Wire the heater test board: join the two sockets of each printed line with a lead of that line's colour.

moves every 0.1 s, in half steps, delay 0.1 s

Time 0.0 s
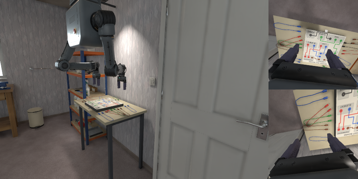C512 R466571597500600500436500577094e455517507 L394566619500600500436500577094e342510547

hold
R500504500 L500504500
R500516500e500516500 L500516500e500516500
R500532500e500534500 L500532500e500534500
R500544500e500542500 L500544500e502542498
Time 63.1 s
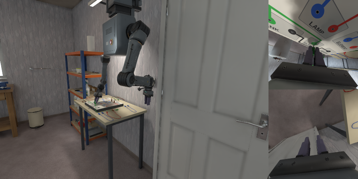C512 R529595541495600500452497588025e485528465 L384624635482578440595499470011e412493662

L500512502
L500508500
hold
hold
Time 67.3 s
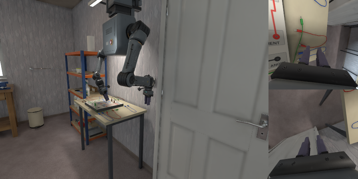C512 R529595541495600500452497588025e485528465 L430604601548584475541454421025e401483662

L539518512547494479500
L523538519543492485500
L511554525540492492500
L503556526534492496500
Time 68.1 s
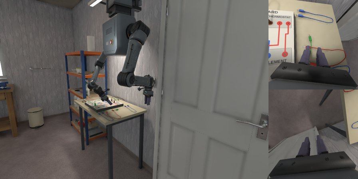C512 R529595541495600500452497588025e485528465 L436617608559578522543493410025e399508640

L496504508
hold
hold
hold
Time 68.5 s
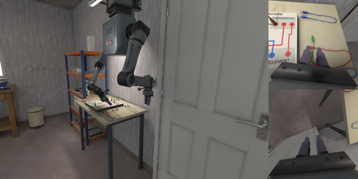C512 R529595541495600500452497588025e485528465 L435619610557577529545500411025e399510636

hold
L523512515500496498500e516510503
L548526527500488498500
L564536532502478496500
L560540531504468496500
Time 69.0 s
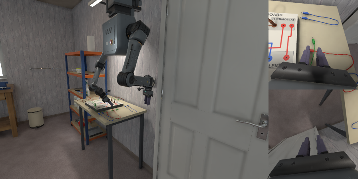C512 R529595541495600500452497588025e485528465 L441621613557576532549500413025e402512637

L543540524504464496500
L525538513504466496500
L510536505502478498500
L502532502
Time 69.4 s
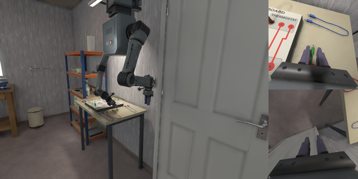C512 R529595541495600500452497588025e485528465 L450629618551573546567500426025e407520627

L500524504
L500516500
L502508498500500500500
hold
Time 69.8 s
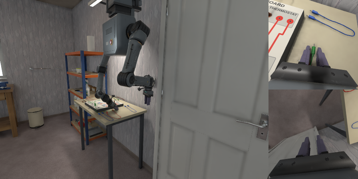C512 R529595541495600500452497588025e485528465 L451636619548573549572500430025e409523622

hold
L498500500500500500475
hold
hold
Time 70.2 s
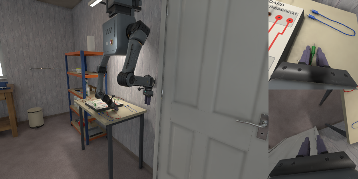C512 R529595541495600500452497588025e485528465 L451636619548573549572500430025e409523622

hold
hold
hold
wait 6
L500496500
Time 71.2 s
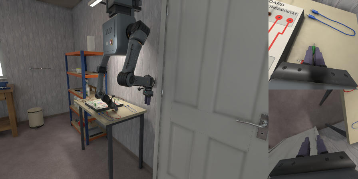C512 R529595541495600500452497588025e485528465 L451636619548573549572500430012e409523622

L498470500
L494444502498500502500
L486430509491500511500
L485424511481500519500e478430601
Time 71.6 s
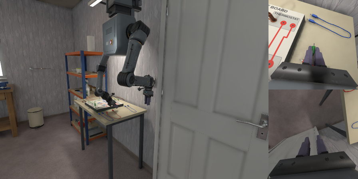C512 R529595541495600500452497588025e485528465 L450628619546575548572500430012e407520627

L479422515473502526500e483408615
L471422518468506532500
L453432523466510534500
L432446532466510534500
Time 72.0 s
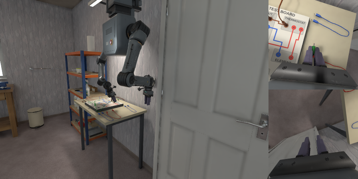C512 R529595541495600501452497588025e485528465 L444611622529591529570501428012e402500651

L414458539468510534500
L404470542470510532500
L398480544474508530500
L396486546478506527500
